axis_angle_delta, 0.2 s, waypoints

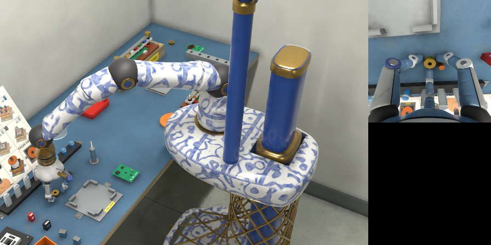R 448 438 15, -1 0 -100, 57 82 0, 34, tips 0 -25 146, 22 13 147, -22 12 147. Base. Camera -479 1219 1275, 37 -67 -64, -87 -48 0

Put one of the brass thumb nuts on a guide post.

position: 0.0 0.0 0.0; gripper: 2.8; thumb: 0.0 0.5 0.0; index: -0.4 -0.3 0.0; middle: 0.5 -0.3 0.0
base: 0.0 0.0 0.0
